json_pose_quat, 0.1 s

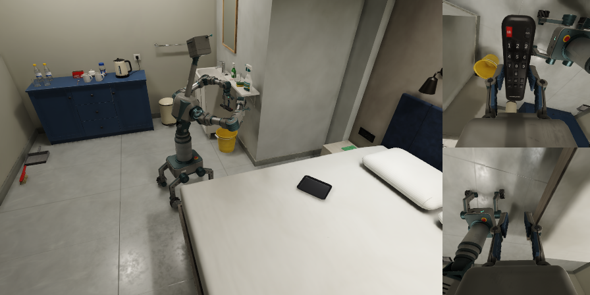R 419 -348 847, -2 -2 -100, 3 -100 2, 32. L 470 -49 878, 0 0 -100, -100 -8 0, 45. Base. Camera -780 -1958 1956, 44 70 -57, 85 -53 0
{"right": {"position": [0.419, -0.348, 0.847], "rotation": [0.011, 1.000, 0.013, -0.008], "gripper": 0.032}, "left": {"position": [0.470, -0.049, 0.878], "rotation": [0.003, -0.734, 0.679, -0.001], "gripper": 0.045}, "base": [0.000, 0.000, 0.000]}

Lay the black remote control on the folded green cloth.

{"right": {"position": [0.418, -0.347, 0.847], "rotation": [0.012, 1.000, 0.013, -0.008]}, "left": {"position": [0.470, -0.048, 0.878], "rotation": [0.001, -0.734, 0.679, -0.002], "gripper": 0.032}, "base": [0.022, -0.043, -0.055]}
